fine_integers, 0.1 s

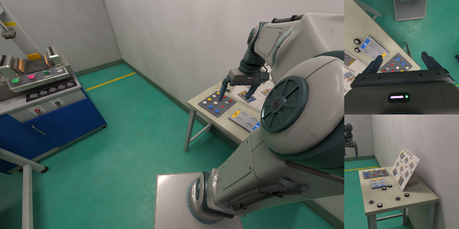R 386 -141 260, 0 0 -100, 0 100 0, 110. Base. Camera 2 147 582, 67 -3 -74, -4 -100 0
38627,-14133,26015,2,31415,-10,11000,0,0,0

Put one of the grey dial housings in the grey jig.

38642,-14230,26004,1,31415,1,11000,141,0,-38
